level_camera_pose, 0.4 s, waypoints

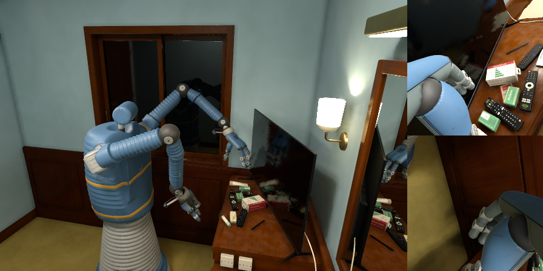R -32 1068 1496, 60 79 -14, -12 26 96, 60, tips 26 32 198, 42 118 200, 12 118 200, -19 64 106. L 251 792 1795, 0 100 0, -76 0 65, 154, tips 26 17 196, 37 -167 198, 7 -168 200, -22 -169 194. Camera 1195, 0 31 95, 100 -1 0
R492767624560579486488526596060t500500500i500500500m500500500r500500500 L563698699500600500424500565154t500500500i500500500m500500500r500500500

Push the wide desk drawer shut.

done
